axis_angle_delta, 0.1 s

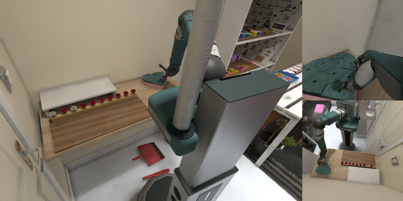R 669 -178 67, 45 31 -84, 57 -82 0, 37, tips 15 11 124, 15 82 125, 7 44 74. Base. Camera -331 417 734, 70 -36 -61, -41 -91 6

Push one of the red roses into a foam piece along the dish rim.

position: -0.1 0.0 2.4; rotation: 0.66 0.29 0.69 0.1; gripper: 3.7; thumb: 0.0 0.0 0.0; index: 0.0 0.0 0.0; middle: 0.0 0.0 -0.1
